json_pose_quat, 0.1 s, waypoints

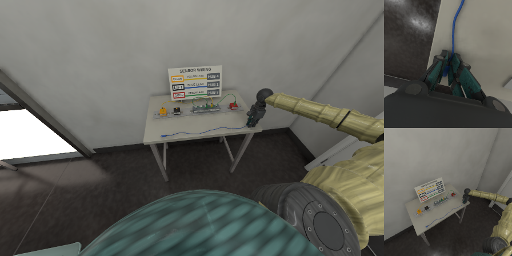R 511 -687 18, 0 0 -100, 96 -28 0, 12. Base. Camera 122 -44 669, 61 -29 -74, -43 -90 -1
{"arm": {"position": [0.511, -0.687, 0.018], "rotation": [0.001, 0.800, 0.600, 0.000], "gripper": 0.012}, "base": [0.000, 0.000, 0.000]}

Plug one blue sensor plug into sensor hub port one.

{"arm": {"position": [0.512, -0.687, 0.019], "rotation": [0.002, 0.800, 0.600, 0.000], "gripper": 0.000}}
